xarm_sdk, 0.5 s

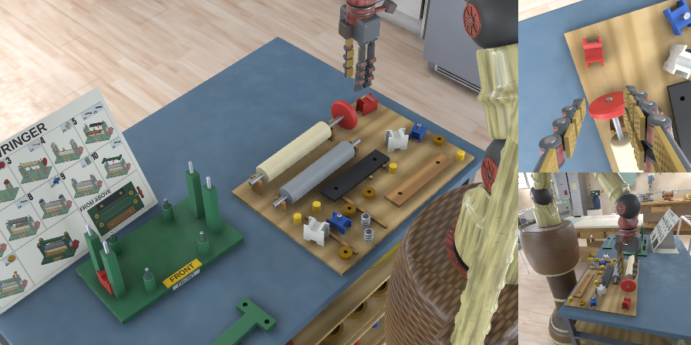R 616 -327 1015, -1 1 -100, -97 24 1, 44. Base. Camera -245 782 2110, 52 -47 -71, -70 -71 -4
arm.set_servo_cartesian([616.0, -326.6, 1014.7, 179.4, 0.3, -104.0])
arm.set_gripper_position(282)
base.move(0.0, 0.0, 0.0)

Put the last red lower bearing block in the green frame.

arm.set_servo_cartesian([615.9, -384.6, 965.1, 179.9, 0.3, -100.9])
base.move(-0.1, -0.1, 0.0)
